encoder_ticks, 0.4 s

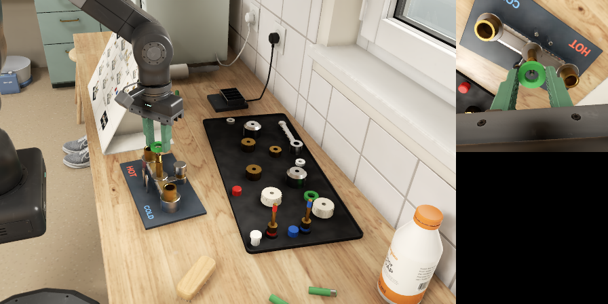R joints 5 25 104 0 50 133, 436 -101 132, 0 0 -100, -67 74 0, 33. Torso joints 542. Base. Camera 299 -918 670, 29 78 -56, 95 -32 4
2109,2332,3236,2048,2622,3558,33,542,0,0,2048

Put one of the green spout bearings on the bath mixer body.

2109,2375,3256,2049,2561,3559,0,542,0,0,2048
